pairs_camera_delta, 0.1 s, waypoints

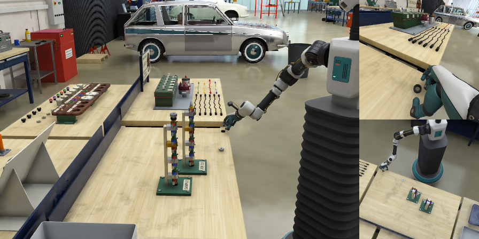R 285 57 2351, -48 85 22, -12 -32 94, 31, tips 16 15 107, 16 79 108, 6 44 74, -10 40 66, -21 39 60. Base. Camera 1587, -1 -95 -32

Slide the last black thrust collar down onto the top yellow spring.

position x=-1 y=-1 z=-1 rotation rx=-0.2 ry=-0.3 rz=+0.0 grip=-1 thumb thumb_x=+0 thumb_y=+0 thumb_z=+0 index index_x=+0 index_y=+0 index_z=+0 middle middle_x=+0 middle_y=+0 middle_z=+0 ring ring_x=+0 ring_y=+0 ring_z=+0 little little_x=+0 little_y=+0 little_z=+0 | base forward=+0 left=+0 turn_left=+0.0
